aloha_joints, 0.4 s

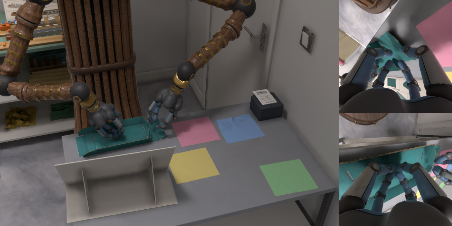R joints 71 37 -110 123 51 -81 11, 462 -20 24, 1 47 -88, 72 61 33, 12, tips 0 -15 178, 16 0 179, 0 16 179, -16 0 179. L joints 66 81 -124 123 77 -43 -32, 478 164 51, 1 -48 -88, -2 88 -48, 41, tips 0 36 183, 25 0 179, 0 -25 179, -25 0 179. Torso joints 349. Base. Camera 1927 -188 1296, -75 21 -62, 28 96 -1
[1.149, 1.405, -2.165, 2.155, 1.352, -0.748, -0.555, 0.21, 0.000, 0.036, 0.183, 0.025, 0.000, 0.179, 0.000, -0.025, 0.179, -0.025, 0.000, 0.179, 1.243, 0.640, -1.926, 2.139, 0.892, -1.421, 0.193, 0.06, 0.000, -0.015, 0.178, 0.016, 0.000, 0.179, 0.000, 0.016, 0.179, -0.016, 0.000, 0.179, 0.349, 0.000, 0.000, 0.000]

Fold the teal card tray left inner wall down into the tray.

[1.110, 1.385, -2.152, 2.160, 1.330, -0.739, -0.509, 0.09, 0.000, 0.012, 0.173, 0.025, 0.000, 0.179, 0.000, -0.025, 0.179, -0.025, 0.000, 0.179, 1.246, 0.633, -1.945, 2.106, 0.881, -1.397, 0.175, 0.13, 0.000, -0.029, 0.185, 0.016, 0.000, 0.179, 0.000, 0.016, 0.179, -0.053, -0.012, 0.190, 0.348, 0.000, 0.000, -0.002]
